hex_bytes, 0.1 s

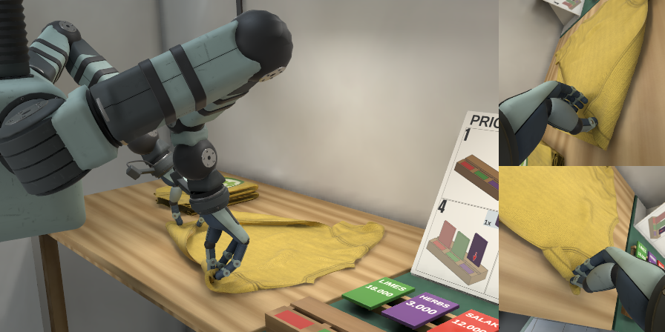R -78 430 1063, -36 93 -10, 89 37 26, 0, tips 13 32 105, 18 42 105, 4 40 106, -10 38 102. L -150 437 1363, -3 100 1, -99 -3 13, 29, tips 13 -18 104, 18 -61 105, 3 -60 105, -10 -61 102. Base. Camera 465, -1 23 97, 100 5 0

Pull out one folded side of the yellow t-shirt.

800800800800800800FFF8008008008008008008008008008008008008027FA82C800800800A14800800800800800800800800800800800800800800800
